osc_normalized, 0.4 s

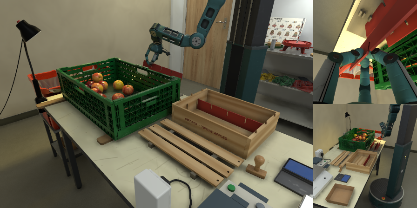R 398 -304 156, 36 -20 -91, 85 48 23, 0, tips 0 -11 153, 6 3 151, -5 3 150. Base. Camera 755 1016 532, -26 -85 -45, -96 30 0

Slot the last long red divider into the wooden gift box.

[0.046, 0.072, 0.093, -0.015, -0.016, 0.083, 0.44, 0.000, 0.000, 0.000, 0.000, 0.000, 0.000, 0.000, 0.000, 0.000, 0.000, 0.000, 0.000]
